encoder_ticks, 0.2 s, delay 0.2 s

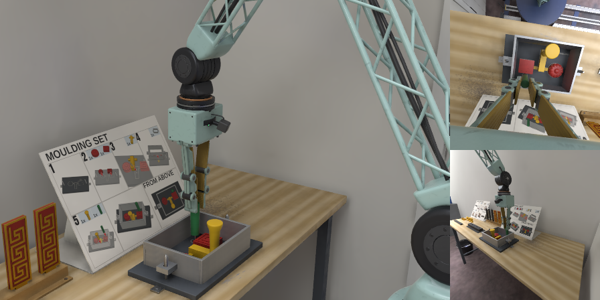R joints 44 25 117 0 37 -9, 493 -439 125, 0 0 -100, 58 82 0, 22. Torso joints 15. Base. Camera 515 907 702, -7 -95 -31, -100 6 2
2544,2337,3385,2052,2472,1951,22,15,0,0,2048

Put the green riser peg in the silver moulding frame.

2544,2342,3391,2052,2459,1951,11,15,0,0,2048
